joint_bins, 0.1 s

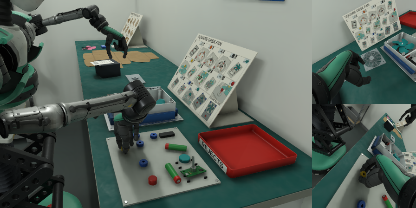R joints 113 86 -109 119 121 -67 -72, 389 -259 19, 0 -1 -100, -9 100 -1, 16, tips 15 31 124, 21 60 125, 4 63 125, -12 56 121, -28 58 110. L joints 117 89 -88 129 90 -63 42, 465 243 169, -3 -29 -96, -99 10 0, 29, tips 15 -16 125, 15 -77 125, 6 -44 74, -10 -40 66, -21 -39 60. Torso joints 164. Base. Camera 288 -856 433, 29 86 -42, 95 -31 2

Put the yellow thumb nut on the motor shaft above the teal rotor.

130 124 131 129 128 130 139 3 128 128 128 128 128 128 128 128 128 128 128 128 128 128 128 128 128 128 128 128 128 128 79 128 128 128 128 128 128 128 128 128 128 128 128 128 128 128 128 128 128 128
